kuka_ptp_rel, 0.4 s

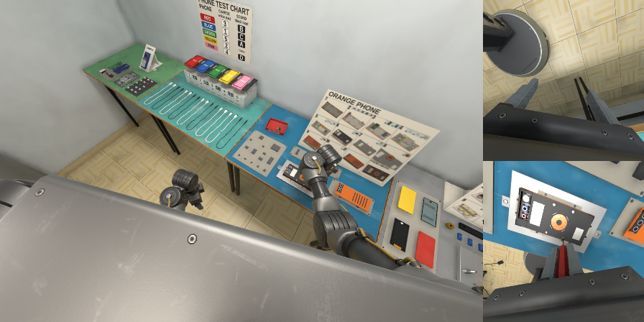R joints 26 -3 -19 67 70 -96 116, 530 -217 96, 0 0 -100, 22 -98 0, 16. L joints -14 -7 17 110 -25 -96 -46, 310 287 63, 0 0 -100, 80 60 0, 94. Torso joints 946. Base. Camera 116 18 841, 50 13 -86, 26 -97 0

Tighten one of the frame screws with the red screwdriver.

R: PTP_REL {A1 -3.32, A2 1.44, A3 2.64, A4 5.93, A5 -20.55, A6 -0.56, A7 -27.37}
R: GRIP(0.4)
L: PTP_REL {A1 0.07, A2 0.03, A3 -0.01, A4 -0.11, A5 0.00, A6 0.00, A7 0.02}
